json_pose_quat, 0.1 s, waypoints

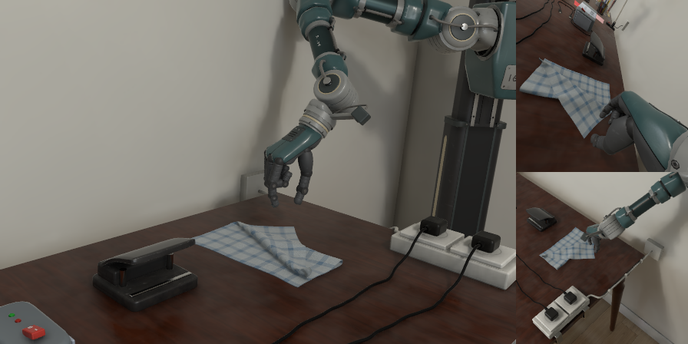R 375 -568 60, 2 0 -100, 44 -90 1, 21, tips 15 22 125, 15 72 126, 7 44 74, -10 40 66, -21 39 60. Camera 1310 -689 365, -96 6 -26, 5 100 6
{"arm": {"position": [0.375, -0.568, 0.060], "rotation": [0.001, 0.974, 0.225, 0.012], "gripper": 0.021, "thumb": [0.015, 0.022, 0.125], "index": [0.015, 0.072, 0.126], "middle": [0.007, 0.044, 0.074], "ring": [-0.010, 0.040, 0.066], "little": [-0.021, 0.039, 0.060]}}

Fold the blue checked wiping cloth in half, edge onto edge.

{"arm": {"position": [0.385, -0.569, 0.050], "rotation": [0.000, 0.958, 0.288, 0.011], "middle": [0.006, 0.043, 0.074]}}
